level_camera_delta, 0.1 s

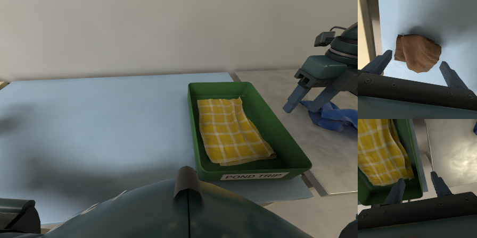R 317 225 253, 0 100 -1, 100 0 6, 60. L -761 308 198, 1 100 2, 100 -1 2, 110. Base. Head 3 47. Camera 1180, 0 73 68, 100 0 0

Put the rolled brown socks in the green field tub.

R500500500 L503517499498500500500 B500500500
